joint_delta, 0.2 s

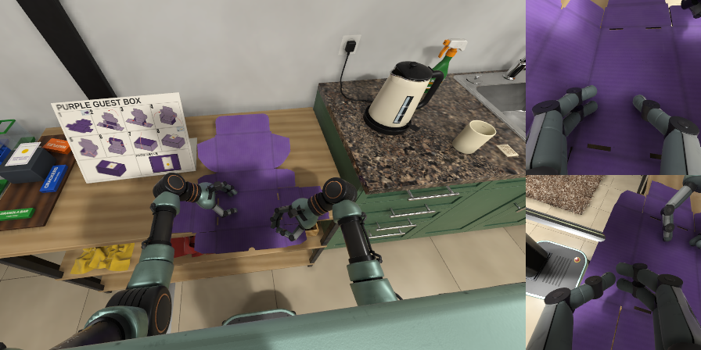R joints -1 2 99 47 -98 -14, 398 -89 851, -6 69 -72, 94 28 20, 0, tips 0 -6 137, 12 12 141, -12 11 141. L joints 16 -3 73 41 -81 -4, 533 52 824, 13 -69 -71, -99 -5 -14, 48, tips 0 35 146, 12 -30 147, -12 -29 146. Torso joints 780. Base. Head -7 54. Camera 125 -9 1532, 58 -7 -81, -12 -99 0

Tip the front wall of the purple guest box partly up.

R501500498500500499542t500475509i500518505m500518505 L495500500498503496506t500505501i500500500m500499500 B500500500
